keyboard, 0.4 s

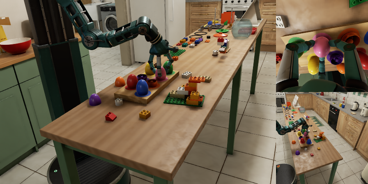R 77 423 1148, 1 100 0, -94 1 -35, 43, tips 0 -30 152, 25 15 152, -26 15 152. Base. Camera 487, -3 41 91, 100 8 0

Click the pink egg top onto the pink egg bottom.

> f6 x15 index -1 0 -1 middle 1 1 0
